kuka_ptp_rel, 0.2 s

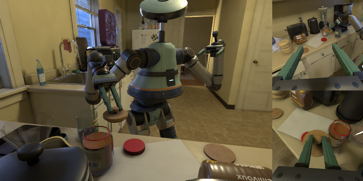R joints -20 41 64 133 -112 90 0, 346 -483 142, 77 -5 -63, -6 -100 0, 24. L joints 36 26 8 144 -84 86 1, 311 79 295, 28 -94 -20, -96 -28 -3, 80. Torso joints 353. Camera 776 -687 348, -79 53 -29, 56 83 0

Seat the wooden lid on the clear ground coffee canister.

R: PTP_REL {A1 -1.54, A2 -1.51, A3 9.77, A4 -0.93, A5 4.12, A6 5.00, A7 -3.80}
R: GRIP(0.0)
